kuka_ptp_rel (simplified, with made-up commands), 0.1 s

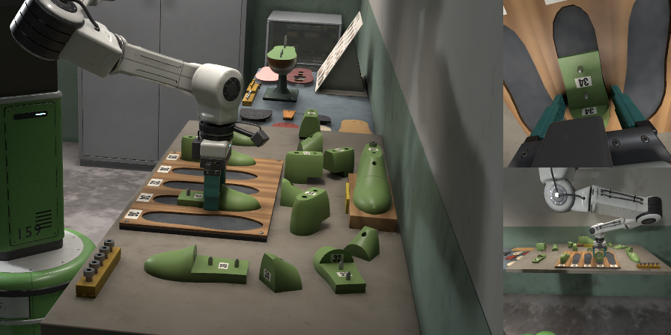R joints 45 84 -124 136 60 -71 -128, 669 80 28, 0 0 -100, -71 70 0, 77. Torso joints 472. Base. Camera 1842 -812 566, -73 61 -31, 63 78 5

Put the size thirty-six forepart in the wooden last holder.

PTP_REL {A1 0.17, A2 1.09, A3 1.25, A4 1.05, A5 1.42, A6 -0.40, A7 0.14}
